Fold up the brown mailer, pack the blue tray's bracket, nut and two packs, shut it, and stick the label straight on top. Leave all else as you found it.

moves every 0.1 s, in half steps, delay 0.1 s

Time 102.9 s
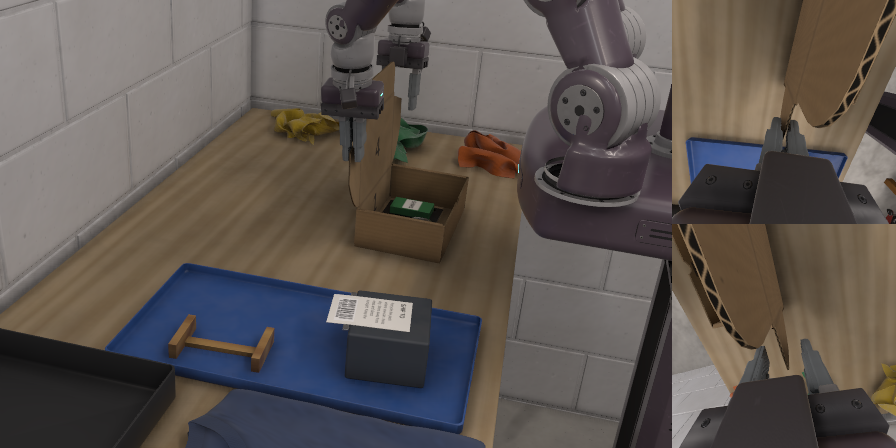C525 R541619643500599488409505541044e576512615 L517618571508599509597495478010e548515526

R532494473501590502500 L540494498501412502500
R526496470501590502500 L537494508501408504500
R518496463501590502500 L534494513501408504503
R511496459501590502500 L532496521501410504500
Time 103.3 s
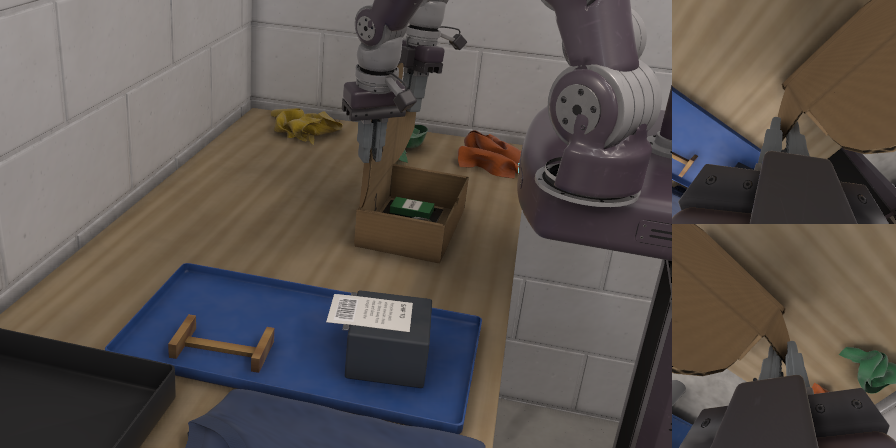C525 R547618639492599492450503587011e581506612 L524617571499599512592497539010e554511525

R505496456501588504506 L528496526501412504505
R499498454503584505500 L525498531499416504500
R496500453504580501505 L521496539497420505505
R492500452506572500500 L516498541494426507500
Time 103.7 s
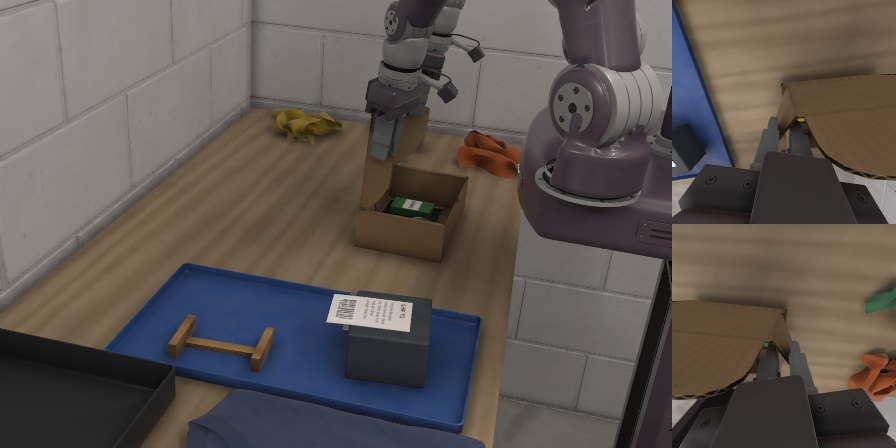C525 R548617632485599500513502599017e584502605 L530617575490599509550497587017e560510529

R488502458509562498505 L509500535494436507505
R484502457507538498500 L507500535499460504500
R484504457 L507498537
R492504467 L506498524
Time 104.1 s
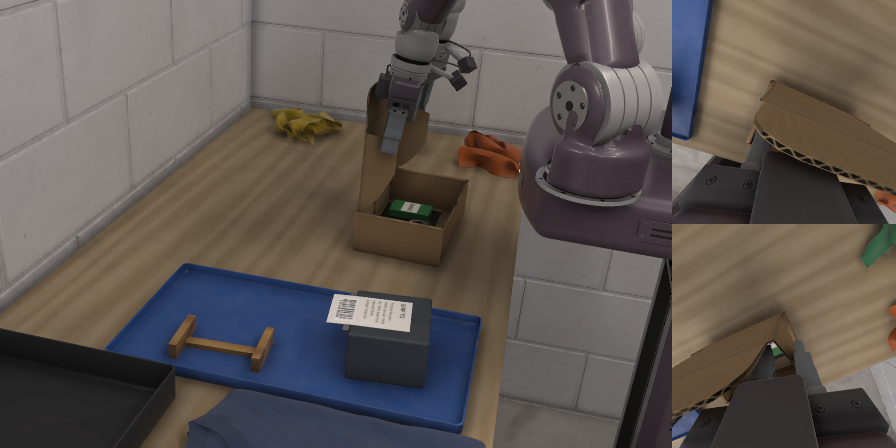C525 R545617625486599509555501583028e581500599 L532617583484599500508502600028e563514536

R499498489503492497506 L501496504500504500506
R513482522501482498500 L494482476501516498500
R523466545499470498500 L490466452503532497500
R523442547497456497500 L489448439505552495500
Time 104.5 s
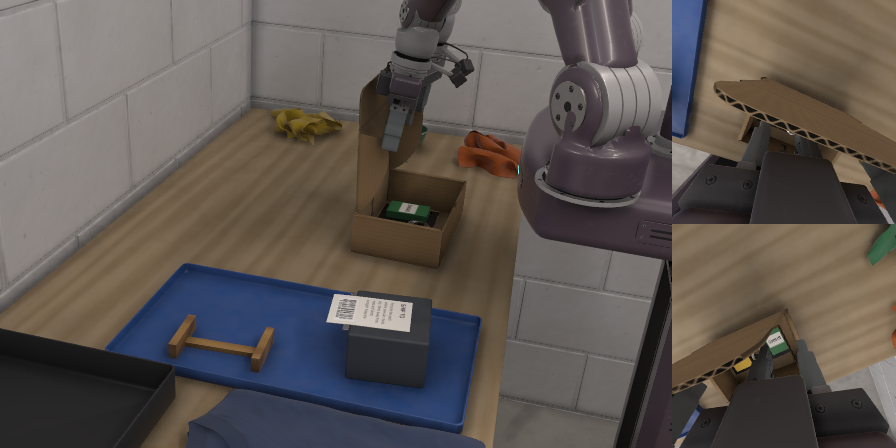C525 R545617623487599509551499586034e581499598 L532616585485599500511501599034e563514536

R517422538495454495483 L488442435506566493504
R511412530495474488500 L488462420512570487500
R504416524494498482486 L487490408517570482500
R481426510496510483500 L481510414520568487500
